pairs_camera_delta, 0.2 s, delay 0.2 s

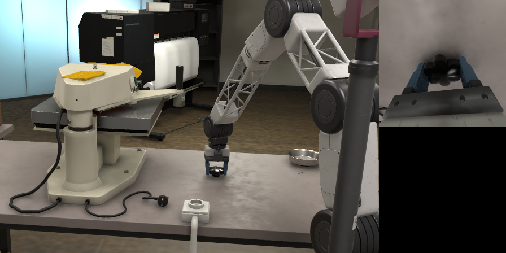R 107 179 2000, -3 96 27, 100 2 6, 60. Camera 731, 3 -96 -27

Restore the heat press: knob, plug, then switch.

position x=+0 y=-21 z=-6 rotation rx=+0.2 ry=-1.1 rz=+0.2 grip=-8
